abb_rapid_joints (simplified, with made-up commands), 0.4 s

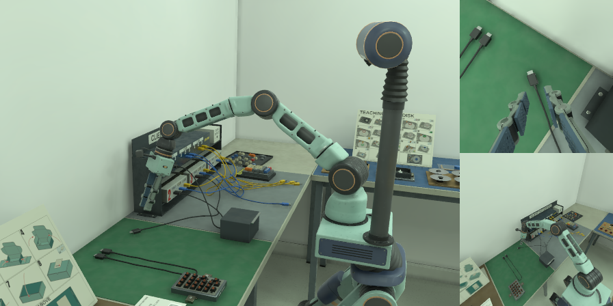R joints 12 51 24 65 -4 52 -46, 722 92 905, 23 28 -93, 77 -64 -1, 30. Torso joints 294. Base. Camera -61 1463 1536, 31 -91 -27, -94 -33 2
MoveAbsJ [11.7,51.2,24.4,65.3,-3.6,51.7,-46.3], v10, fine, tool0;
g_MoveTo 29.8;
Set_torso [294.0];
Set_base [0.0,0.0,0.0];

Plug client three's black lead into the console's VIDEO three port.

MoveAbsJ [8.9,58.1,25.5,58.3,-4.9,52.7,-50.8], v150, fine, tool0;
